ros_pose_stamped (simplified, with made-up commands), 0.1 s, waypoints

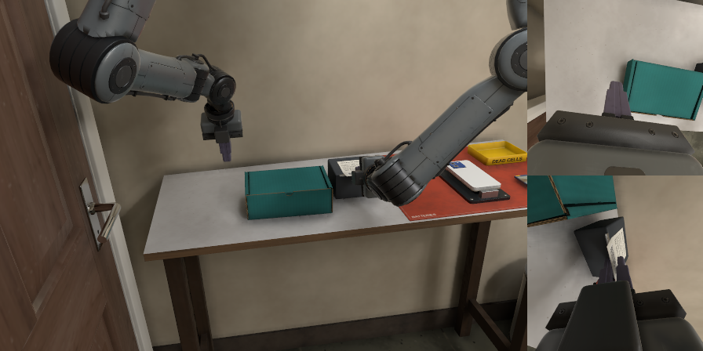R 281 -71 88, 94 -6 -34, 34 -2 94, 10. L 335 267 158, 34 -3 -94, -9 -100 0, 0. Base. Camera -668 272 565, 90 -9 -43, -13 -99 -7
right_pose: {position: {x: 0.2815, y: -0.0714, z: 0.0877}, orientation: {x: 0.598, y: 0.561, z: 0.392, w: 0.417}}
right_gripper: {position: 0.0102}
left_pose: {position: {x: 0.3353, y: 0.2668, z: 0.1583}, orientation: {x: 0.984, y: -0.043, z: 0.175, w: 0.008}}
left_gripper: {position: 0.0000}
base: {forward: 0.0000, left: 0.0000, turn_left: 0.000}

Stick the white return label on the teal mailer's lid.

right_pose: {position: {x: 0.2814, y: -0.0713, z: 0.0881}, orientation: {x: 0.597, y: 0.561, z: 0.392, w: 0.418}}
right_gripper: {position: 0.0001}
left_pose: {position: {x: 0.3353, y: 0.2668, z: 0.1584}, orientation: {x: 0.984, y: -0.038, z: 0.176, w: 0.007}}
base: {forward: -0.0001, left: -0.0002, turn_left: 0.000}
